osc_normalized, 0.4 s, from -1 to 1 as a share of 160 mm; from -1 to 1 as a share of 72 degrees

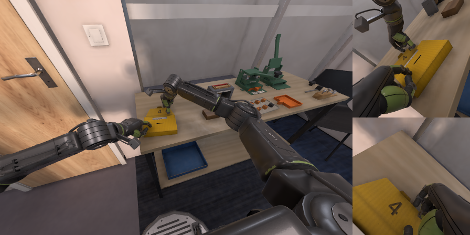R 630 -111 806, -9 0 -100, 99 7 -9, 23, tips 17 21 106, 16 75 109, 6 43 74, -10 40 66, -21 39 60. L 458 39 824, 16 -11 -98, -81 56 -19, 0, tips 33 -78 94, 29 -110 121, 6 -40 64, -10 -38 58, -22 -37 55. Base. Camera 103 -22 1242, 70 -20 -68, -27 -96 0

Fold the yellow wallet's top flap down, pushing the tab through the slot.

[-0.119, 0.015, 0.245, -0.004, 0.025, 0.003, 0.57, 0.000, 0.000, 0.000, 0.003, -0.012, -0.007, 0.000, 0.000, 0.000, 0.000, 0.000, 0.000, 0.000, 0.000, 0.000, -0.002, -0.002, 0.001, 0.000, 0.000, 0.000, 0.99, 0.000, 0.000, 0.000, 0.000, 0.000, 0.000, 0.000, 0.000, 0.000, 0.000, 0.000, 0.000, 0.000, 0.000, 0.000, 0.000, 0.000, 0.000]
